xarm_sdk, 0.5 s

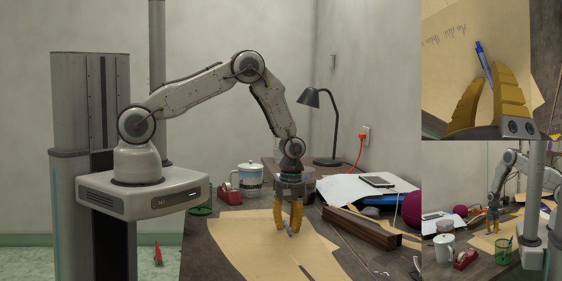R 343 338 9, 0 0 -100, 74 68 0, 31. Camera 1064 -759 478, -68 72 -16, 72 69 0
arm.set_servo_cartesian([343.2, 337.7, 8.6, -179.8, 0.1, 132.6])
arm.set_gripper_position(263)

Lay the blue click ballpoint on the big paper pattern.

arm.set_servo_cartesian([336.4, 329.9, 68.2, -179.8, 0.2, 132.6])
arm.set_gripper_position(509)
